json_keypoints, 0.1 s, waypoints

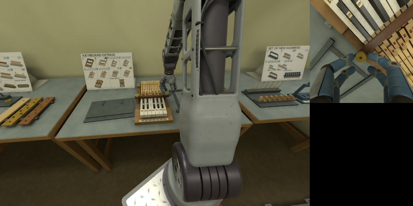R 727 -281 100, 1 -6 -100, 95 32 -1, 31, tips 19 -23 147, 18 24 147, -18 23 147, -18 -23 146. Base. Head -35 43. Camera 289 142 542, 60 -42 -68, -58 -82 0
{"arm": {"points": [725.5, -273.0, 220.0, 703.0, -288.9, 100.4, 751.4, -272.5, 100.1], "thumb": [18.8, -23.4, 146.6], "index": [18.4, 23.6, 146.9], "middle": [-18.4, 23.1, 146.7], "ring": [-18.4, -23.1, 146.5]}, "base": [0.0, 0.0, 0.000], "head": [-0.614, 0.742]}

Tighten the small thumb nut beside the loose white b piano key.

{"arm": {"points": [729.9, -269.3, 219.7, 723.4, -295.5, 99.9, 749.3, -250.2, 99.9], "index": [18.4, 24.1, 146.6], "middle": [-18.4, 22.6, 146.1], "ring": [-18.4, -22.7, 145.9]}, "base": [0.1, 0.1, 0.000], "head": [-0.610, 0.744]}
